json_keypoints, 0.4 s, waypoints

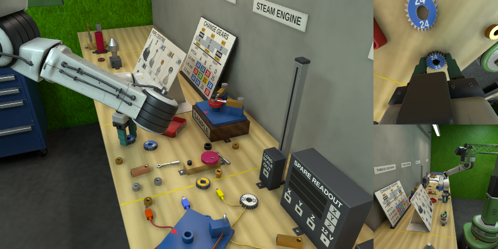R 593 183 15, 0 0 -100, -72 -70 0, 51. Base. Camera 477 -788 683, 29 79 -54, 94 -34 0
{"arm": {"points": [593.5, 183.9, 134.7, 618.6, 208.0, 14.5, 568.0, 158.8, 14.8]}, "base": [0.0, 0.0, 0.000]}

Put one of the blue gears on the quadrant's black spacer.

{"arm": {"points": [593.5, 193.5, 184.7, 617.8, 211.1, 64.7, 569.1, 174.9, 64.8]}}
